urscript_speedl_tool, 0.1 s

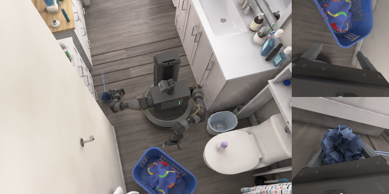R -560 2503 1050, -91 38 -13, -29 -41 86, 103. L 139 2031 375, -26 94 -22, -93 -30 -19, 110. Camera 2559, -3 92 38, 100 4 0

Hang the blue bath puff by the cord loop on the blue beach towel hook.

speedl(in_tool([0.010, -0.047, -0.070, -0.19, -0.09, 0.02]), a=5) # right
rq_move(39) # right
speedl(in_tool([0.000, 0.000, 0.000, 0.00, 0.00, 0.00]), a=5) # left
rq_move(0) # left
